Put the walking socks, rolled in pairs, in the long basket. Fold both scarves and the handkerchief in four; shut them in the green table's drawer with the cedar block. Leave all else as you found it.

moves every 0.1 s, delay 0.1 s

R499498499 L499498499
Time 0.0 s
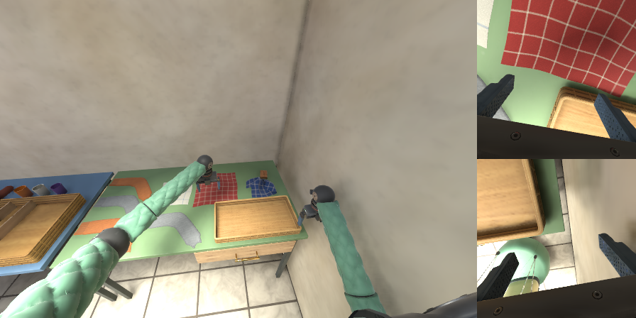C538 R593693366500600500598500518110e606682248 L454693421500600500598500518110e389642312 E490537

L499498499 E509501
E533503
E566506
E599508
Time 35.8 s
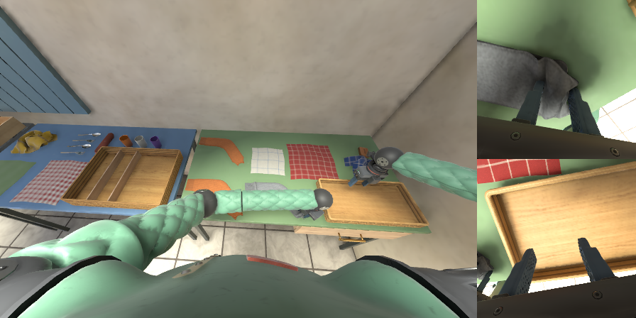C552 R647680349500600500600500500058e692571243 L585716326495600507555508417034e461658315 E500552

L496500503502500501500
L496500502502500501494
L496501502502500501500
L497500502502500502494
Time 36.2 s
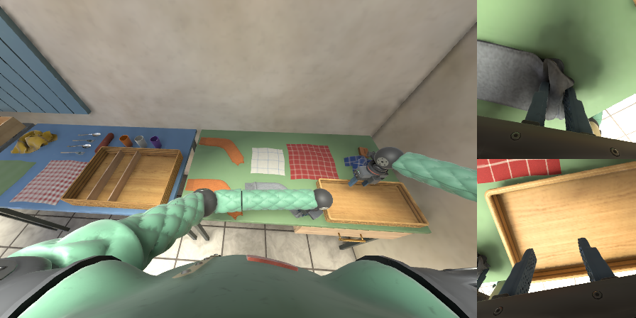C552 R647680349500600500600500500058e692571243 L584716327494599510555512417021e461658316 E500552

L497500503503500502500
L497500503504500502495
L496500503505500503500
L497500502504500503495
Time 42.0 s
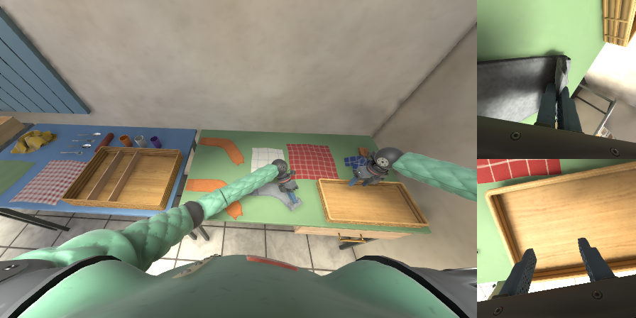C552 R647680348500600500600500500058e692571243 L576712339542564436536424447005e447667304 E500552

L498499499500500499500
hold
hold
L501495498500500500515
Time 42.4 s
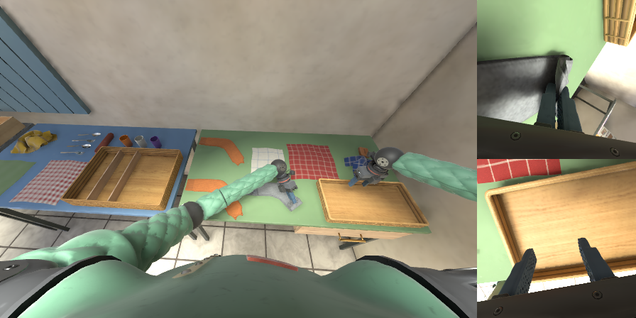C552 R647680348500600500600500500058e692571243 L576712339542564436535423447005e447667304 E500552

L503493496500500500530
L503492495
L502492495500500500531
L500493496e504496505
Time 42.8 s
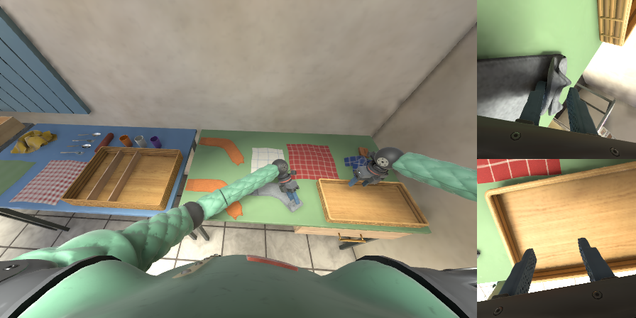C552 R647680348500600500600500500058e692570243 L577710337542564436536423447040e447667304 E500552

L499495499
L496497505
L493497508
L490497512502500501500
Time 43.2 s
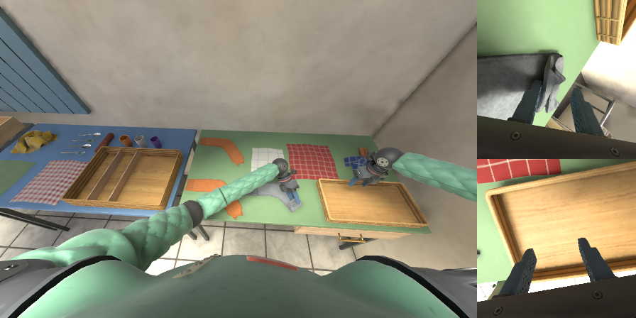C552 R647680348500600500600500500058e692571243 L576709339542564436536423447040e446666306 E500552

L489496515504500502500
L489492515506500504500
L490490512508500505500
L494493507506500504500
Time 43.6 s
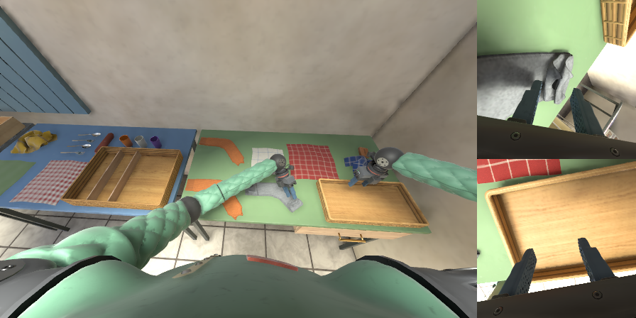C552 R647680348500600500600500500058e692571243 L572707345539572442540430440040e443664310 E500552

hold
L499498499
hold
hold
hold
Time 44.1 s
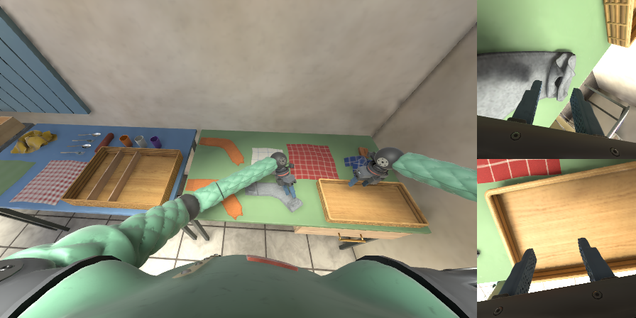C552 R647680348500600500600500500058e692571243 L572706346538573443541432439040e442663311 E500552

L499497499502500501500
L499495499504500502500
L499492499506500504500
L500491498508500505500
L500491497510500506500
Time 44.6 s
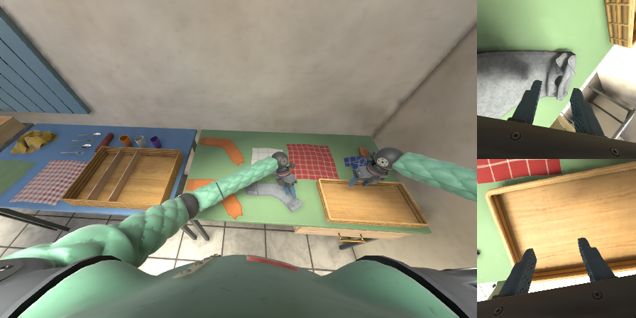C552 R647680348500600500600500500058e692571243 L572704346534578448544438435040e441662313 E500552

L500490497511500507500
L501491497511500507500
L501493496512500508500
L501496495511500507500
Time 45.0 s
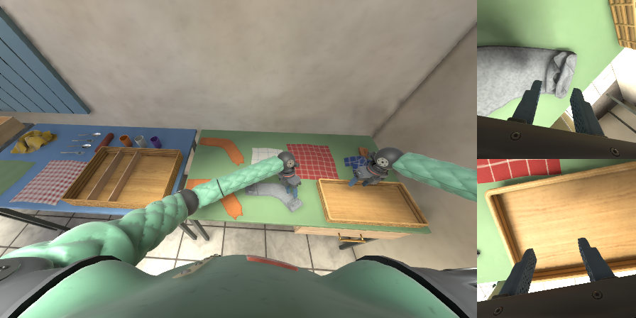C552 R647680348500600500600500500058e692571243 L572701345526589462549454426040e441659317 E500552

L502496496511500507500
L502499495511500507500
L502499494511500507500
L502499494511500508500
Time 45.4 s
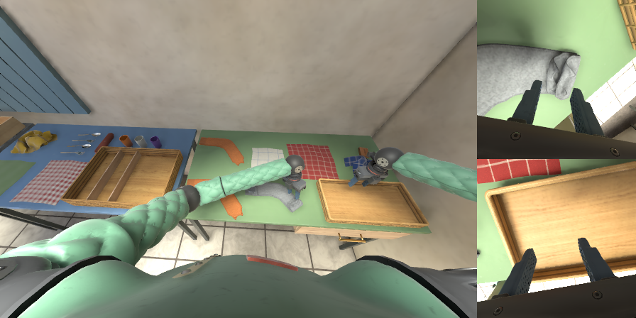C552 R647680348500600500600500500058e692571243 L573701343516596477553472420040e444657319 E500552

L502500494511500508500
L503501492511500507500
L505501491511500507500
L505500491511500507500
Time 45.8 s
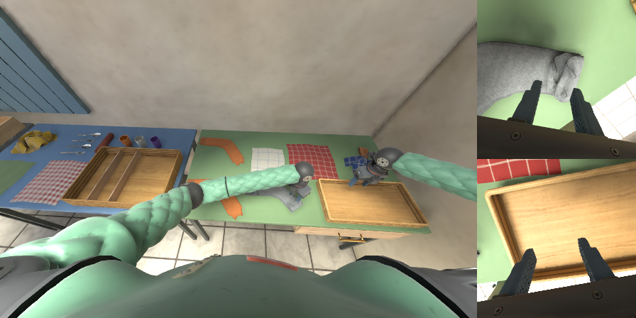C552 R647680348500600500600500500058e692571243 L575702340505600493555492417040e449655322 E500552

L503501493509500506500
L502501493507500505500
R498498499 L502501495505500503500
hold
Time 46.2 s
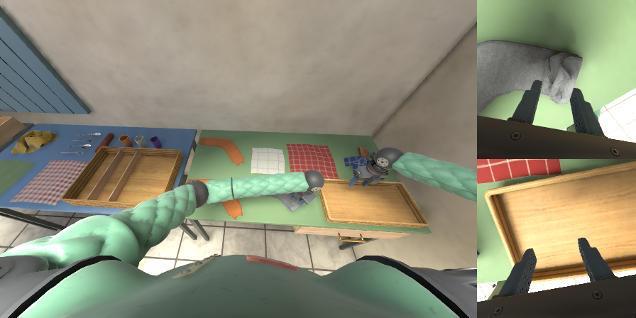C552 R647680348500600500600500500058e692571243 L577703338496600506556507417040e453653323 E500552

L499499498
hold
hold
L501500497502500501500
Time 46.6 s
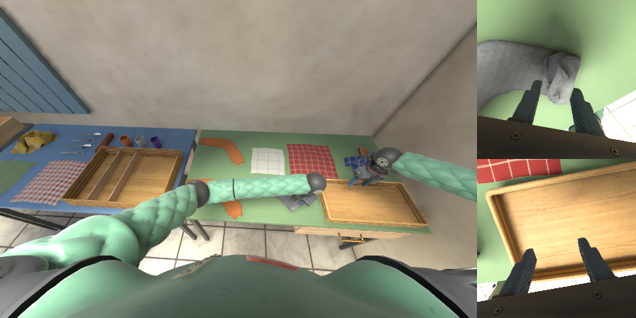C552 R647680348500600500600500500058e692571243 L577703338496600507556508417040e453653322 E500552

L503503494503500502496
L504506491505500503500
L505508490505500504494
L503511493505501504500
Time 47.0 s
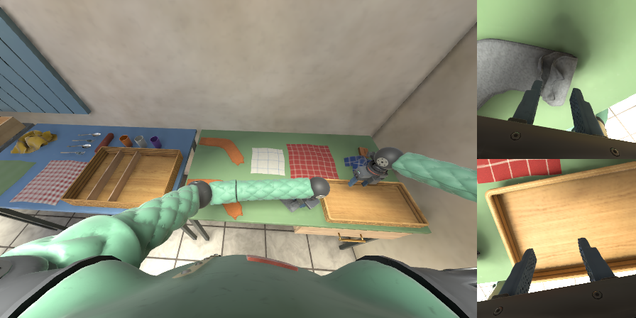C552 R647680348500600500600500500058e692571243 L579706335491599513555515418034e457653322 E500552

L501513496505500504500e514497500
L500514498504500502500e510498500
R499498499 L500512499
L498511499
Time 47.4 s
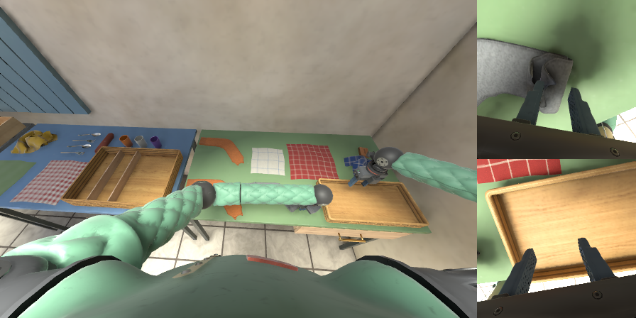C552 R647680349500600500600500500058e692571243 L579712334488598518554522419034e459653321 E500552

L499507499
L499504499
hold
hold
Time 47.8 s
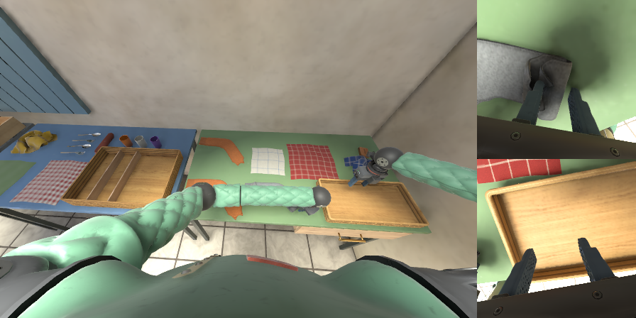C552 R647680348500600500600500500058e692571243 L579715334488598518554522419034e459654320 E500552

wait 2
L499499499
L499500499
hold
L499500499
L499500499
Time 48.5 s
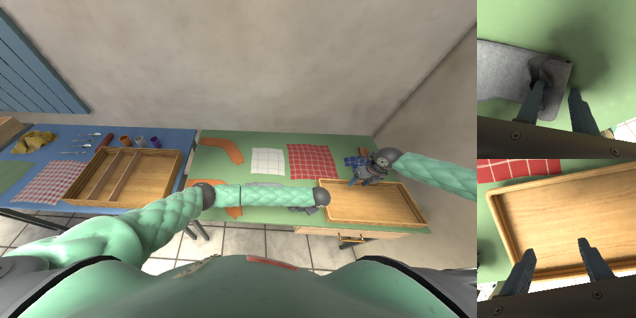C552 R647680348500600500600500500058e692571243 L579715334488598518554522419034e459654320 E500552

hold
hold
L499499500
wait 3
L499500500502500501494
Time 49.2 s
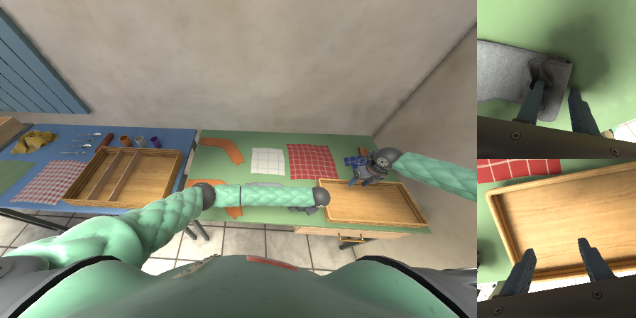C552 R647680349500600500600500500058e692571243 L579715334488598518554522419034e459654320 E500552

L498500501505500503500
L497499501507500505500
L497499501506500505495
L497499502506499504500
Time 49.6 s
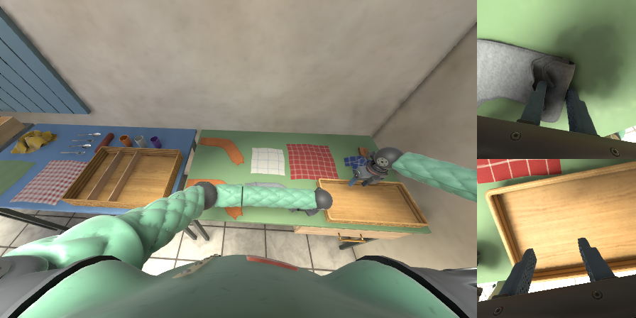C552 R647680349500600500600500500058e692571243 L579716335483595525553530420023e461653321 E500552

L497499503507500504495
L497499502509500505500
L497499502511500507495
L497499502509500506500
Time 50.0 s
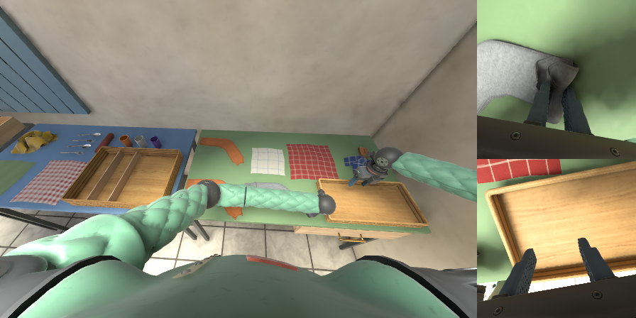C552 R647680349500600500600500500058e692571243 L578715336476590536550543425014e464652322 E500552

L498499501505500503495
hold
L499499500500500500497
hold
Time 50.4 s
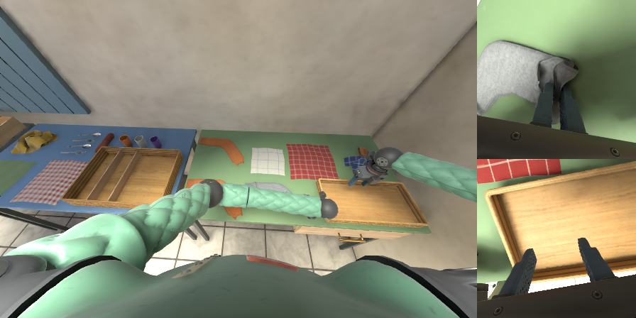C552 R647680349500600500600500500058e692571243 L577715337472587541548550428008e467651322 E500552

hold
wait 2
L499500499
hold
hold
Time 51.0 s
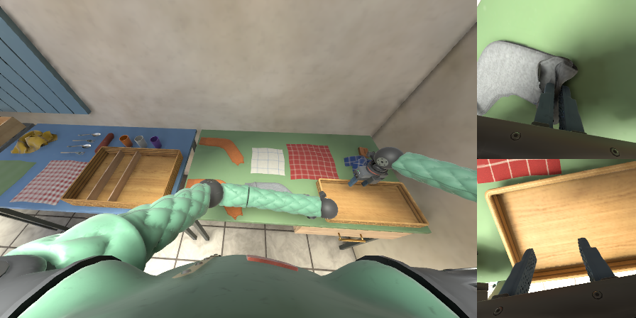C552 R647680349500600500600500500058e692571243 L577715337472587541548550428008e467651322 E500552

hold
L499500499500500500497
hold
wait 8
L499498499498500498500
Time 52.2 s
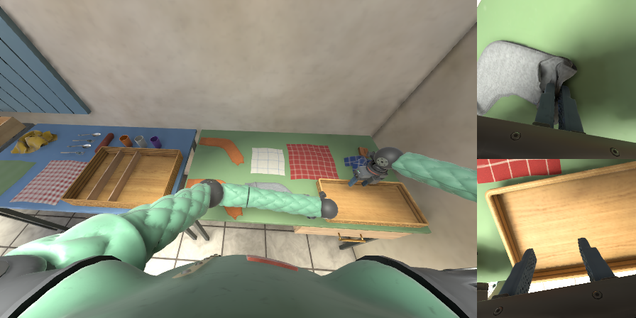C552 R647680349500600500600500500058e692571243 L577715337472587541548550428007e467650322 E500552

L499495499496500497500
L499493499493500495500
L500492499491500494500
L499491501491500494500
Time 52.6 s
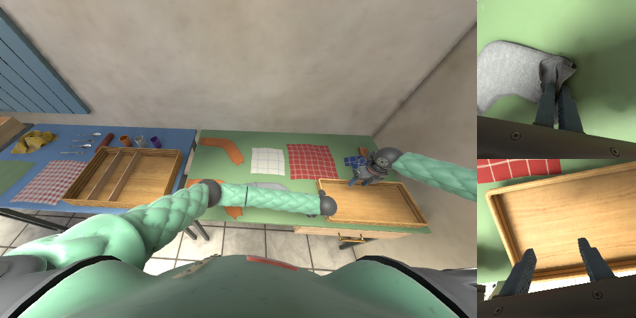C552 R647680349500600500600500500058e692571243 L577714337477591535551542425007e463651322 E500552

L498490501490500493500
L498491500489500492500
L498493501489500492500
L498494501489500492500
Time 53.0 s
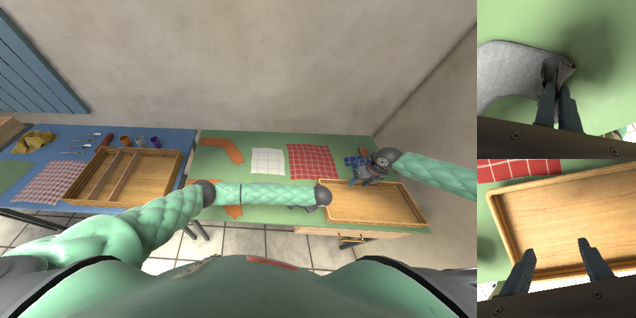C552 R647680348500600500600500500058e692571243 L577711337486597520554525420007e457653322 E500552

L498495501489500492500
L497495501489500493500
L498494502489500493500
L497495503489500492500
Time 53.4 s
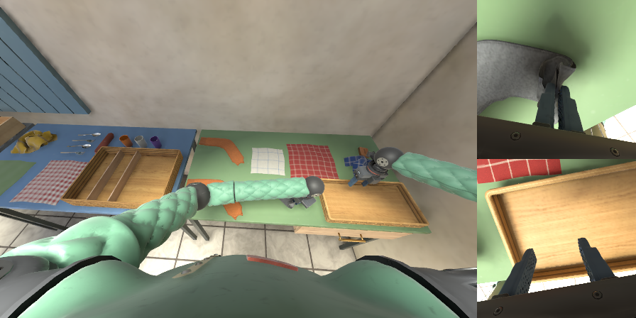C552 R647680348500600500600500500058e692571243 L577709338497600504556505417007e452656320 E500552

L496496503489500492500
L496496502490500493500e495501499
L497497502491500494500
L497497502493500495500
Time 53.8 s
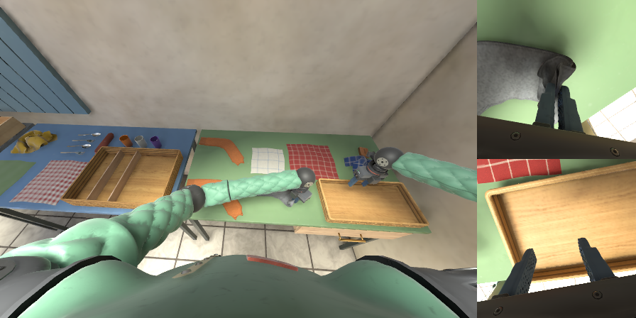C552 R647680348500600500600500500058e692571243 L576708340508599489555486418007e447657319 E500552

L498498501495500497500
hold
L499499499499500499500
hold
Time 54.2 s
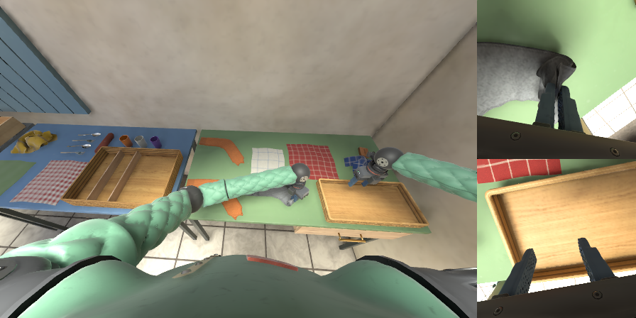C552 R647680348500600500600500500058e692571243 L575707340512598482555479419007e446658318 E500552

hold
hold
L499498500499500499500
L498498501496500498500
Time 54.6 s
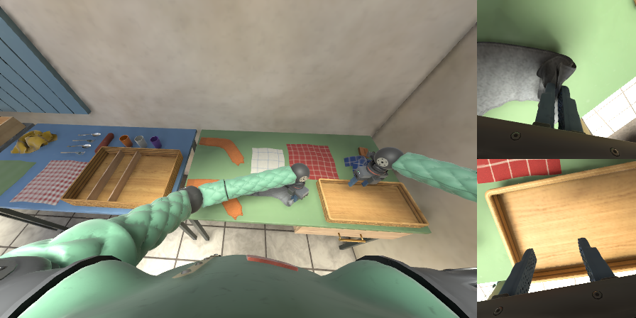C552 R647680348500600500600500500058e692571243 L575707341513597482554478419007e445658318 E500552

L497499502494500496500
L497499502492500494500
L497499502491500493500
L496499503490500493500
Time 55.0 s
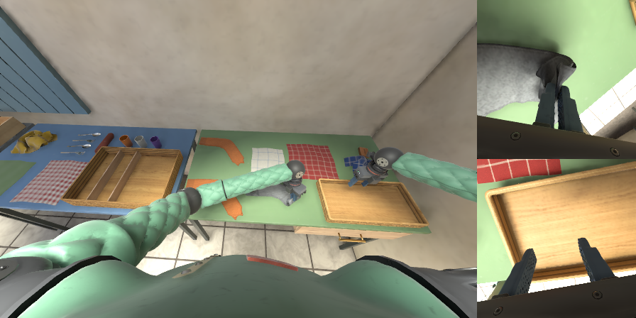C552 R647680348500600500600500500058e692571243 L574707342520594471552465422006e443659316 E500552

L496499504489500493500
L496500504489500492500
L496500503489500492500
L496501503489500493500
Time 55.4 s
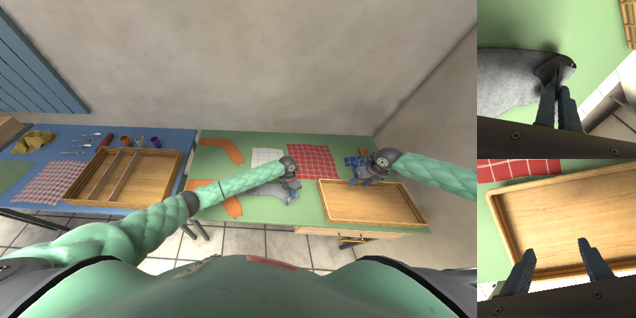C552 R647680348500600500600500500058e692571243 L573708344529585456547447429006e442662313 E500552

L497500504490500493500
L497502503490500493500
L496504502490500493500
L496504502491500494500
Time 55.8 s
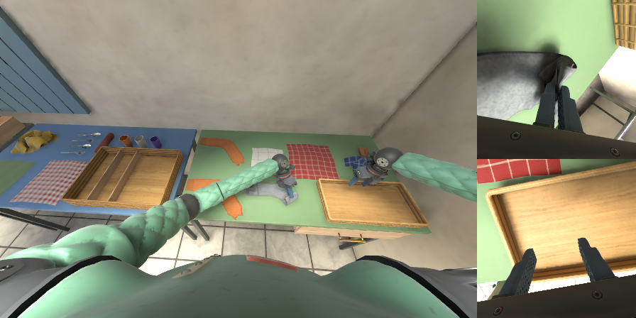C552 R647680348500600500600500500058e692571243 L572709345538574444541432439006e443663310 E500552

L497504502493500495500
L498503502496500496500
L499501500498500498500
hold
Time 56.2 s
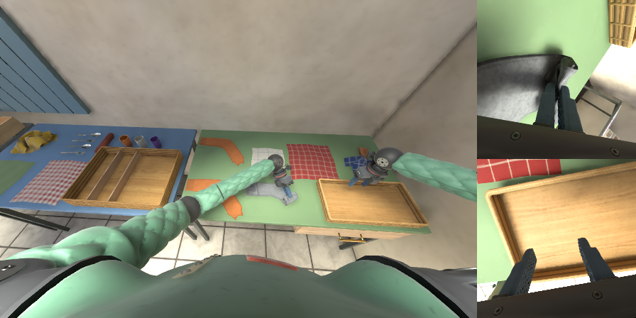C552 R647680348500600500600500500058e692571243 L571711346541567439537426444006e443664309 E500552

L499498499
hold
hold
hold
L497500502498500499500
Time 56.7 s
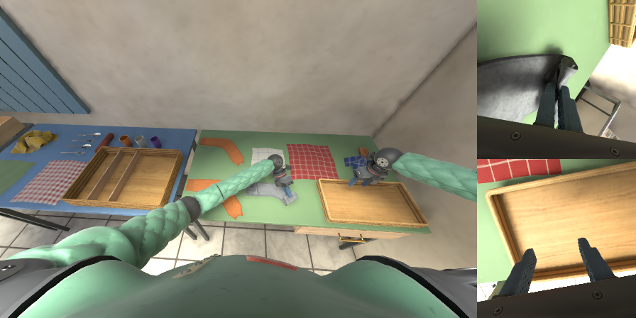C552 R647680348500600500600500500058e692571243 L571711346541567439537426444006e443664309 E500552

L495501503497500498513
L497498501497500498500
L500495497499500500526
L502493495
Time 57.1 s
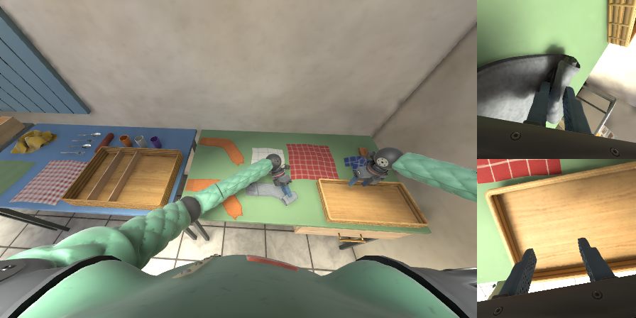C552 R647680348500600500600500500058e692571243 L570711347543564436536423447029e444664309 E500552

L502493495500500500506
L501494496
L499495499
L496496504
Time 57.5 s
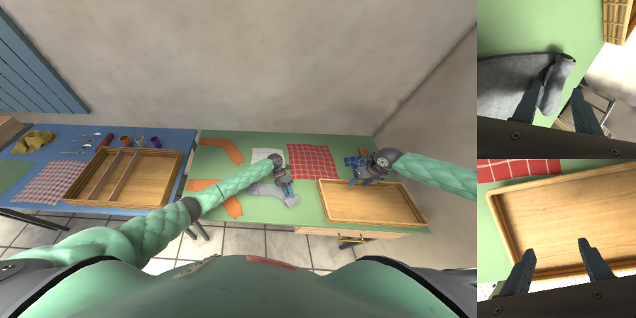C552 R647680348500600500600500500058e692571243 L571709346542564436536423447040e444665309 E500552

L493497509
L490497512503500501500
L488495514505500503500
L489491514508500506500
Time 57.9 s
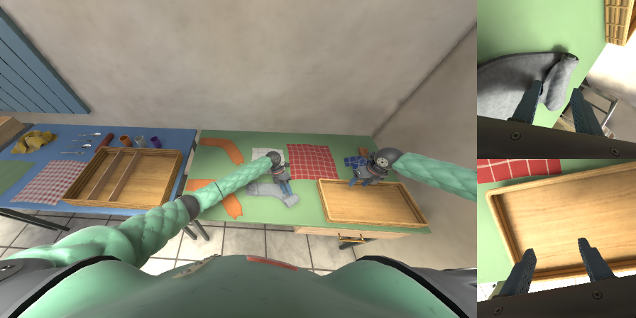C552 R647680348500600500600500500058e692571243 L568708350542566438537425445040e442664310 E500552

L491489512510500507500
L495491506507500504500
hold
hold
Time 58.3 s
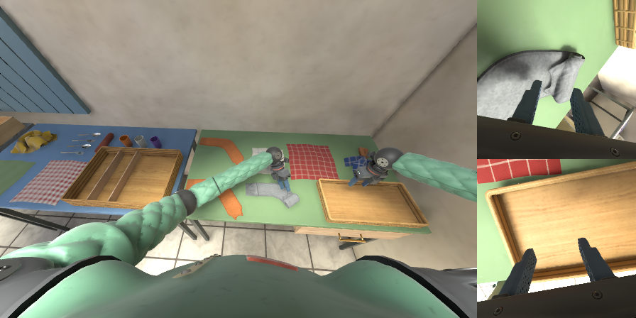C552 R647680348500600500600500500058e693571243 L566705355536575445542434437040e439660315 E500552

hold
L499497499502500501500
L499495499504500503500
L500493498507500504500
L500492497509500506500
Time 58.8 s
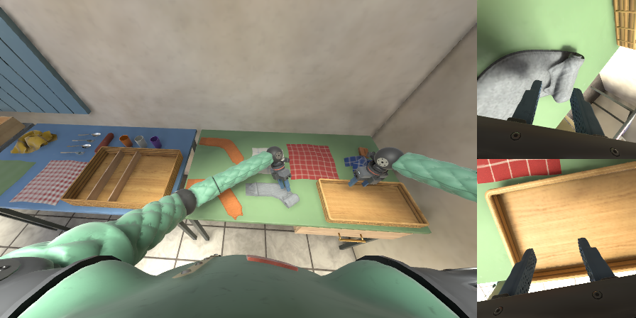C552 R647680348500600500600500500058e692571243 L566704355534578448544438435040e438660316 E500552

L500491497510501507500
L501491497511501507500
L501492497512500507500
L501494496511500507500e506490513
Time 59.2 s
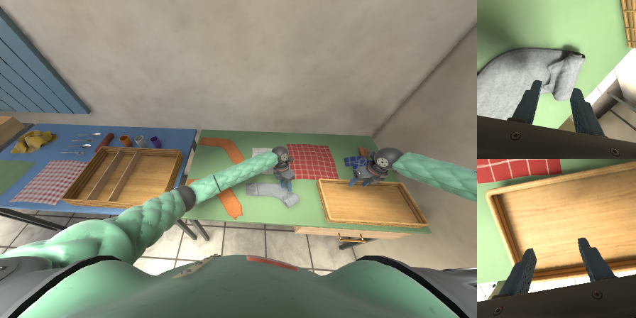C552 R647680348500600500600500500058e692571243 L566701354526589461549454426040e438657320 E500552

L501496496511500507500
L502497496512500508500
L502498494511500508500
L502499495511500507500
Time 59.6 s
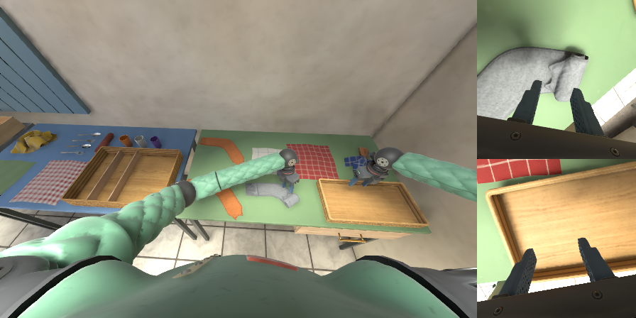C552 R647680348500600500600500500058e692571243 L567700352515596477553473420040e440653324 E500552

L503500494512500507500
L503500493511500508500
L503500493511500508500
L504501493511500507500
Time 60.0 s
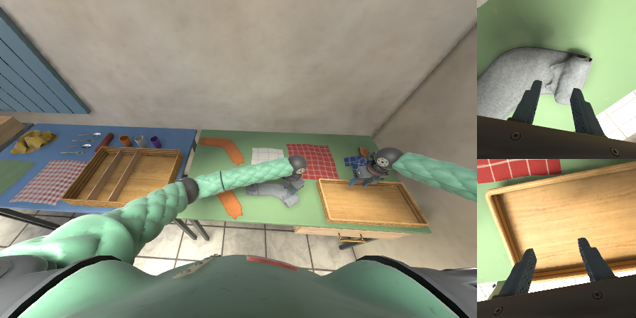C552 R647680348500600500600500500058e692571243 L569701350504600493555492417040e444651326 E500552

L503502492511500507500
L503503492510500506500
L502502494507500505500
L501501496505500503500
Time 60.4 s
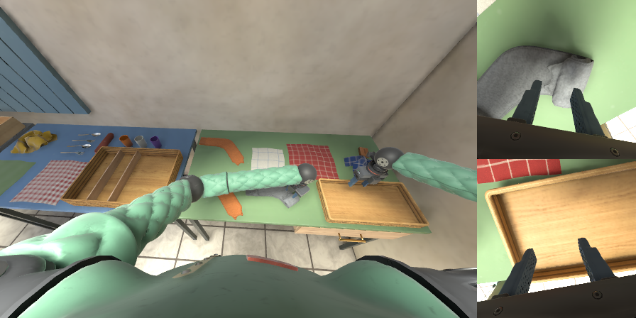C552 R647680348500600500600500500058e692571243 L570702347494599509555510417040e448650327 E500552

L500500497
hold
hold
hold
L502500496501500501500
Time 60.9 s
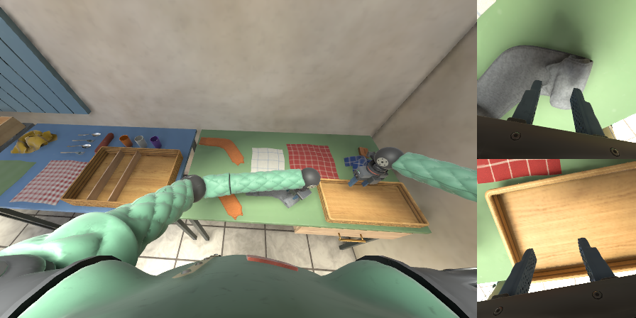C552 R647680348500600500600500500058e692571243 L571703346492599512555514418040e449650327 E500552

L506502493502500502500
L509504490504500503500
L509507489505500503500
L507511491506500503500
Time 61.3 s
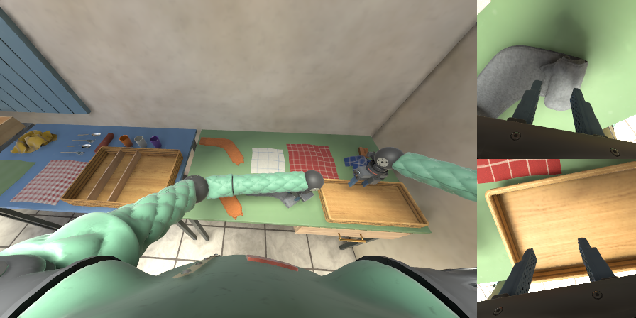C552 R647680348500600500600500500058e692571243 L574705344489598516554519418040e454650326 E500552

L505512494506500503500
L503514496
L500514498501500501500
L499512498
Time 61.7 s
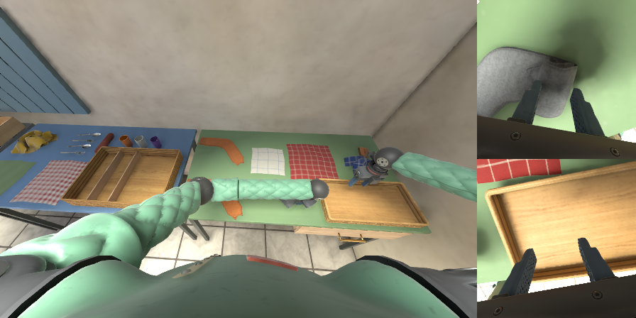C552 R647680348500600500600500500058e692571243 L576711342485597522554526420040e457651324 E500552

L499508499
L499504499
hold
hold
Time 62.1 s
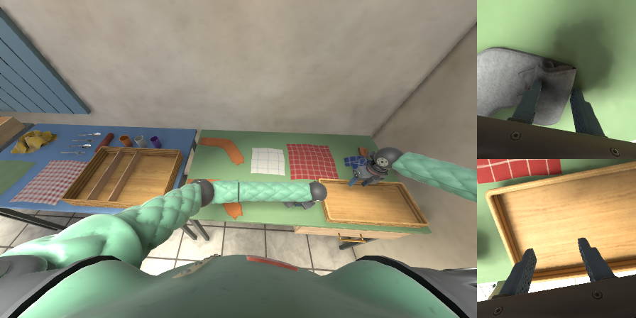C552 R647680348500600500600500500058e692571243 L576715342485597522553526420040e458652323 E500552

hold
L499499500
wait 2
L499500499
hold
L499500499
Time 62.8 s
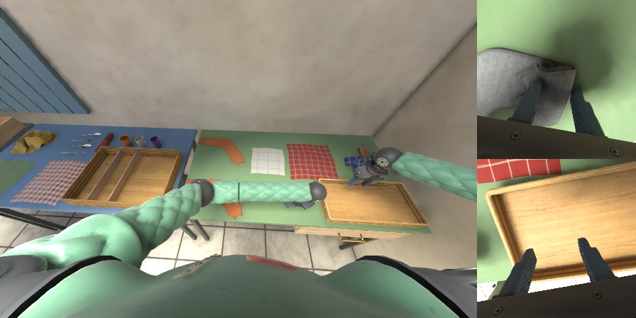C552 R647680348500600500600500500058e692571243 L576715342485597522553526420040e458652323 E500552

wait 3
L499500500
hold
hold
L499499499500500500495
L498500500502500500500
L497499501503500501495
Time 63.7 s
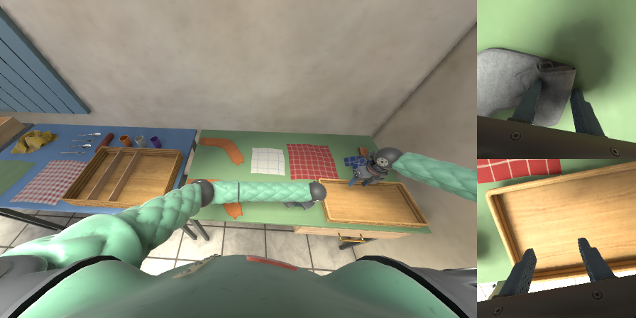C552 R647680349500600500600500500058e692571243 L576715342485596522553527420040e458652323 E500552

L496499502504500502500
L497499502504500502495
L497499502504499503500
L498499501505500504495
